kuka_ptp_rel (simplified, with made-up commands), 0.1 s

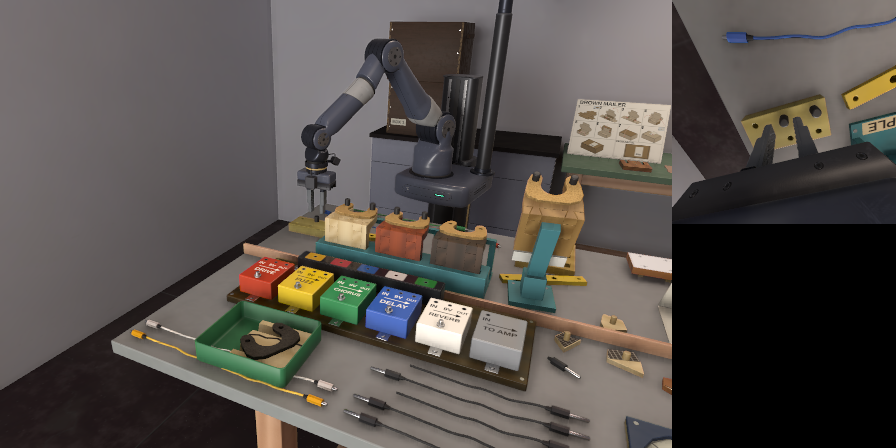R joints 17 53 73 0 55 -27, 562 -154 69, -1 0 -100, -17 99 1, 28. Torso joints 574. Base. Camera 1635 667 578, -76 -53 -38, -58 82 1

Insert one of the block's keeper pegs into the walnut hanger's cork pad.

PTP_REL {A1 -0.01, A2 0.81, A3 -0.01, A4 0.00, A5 -0.80, A6 0.00}
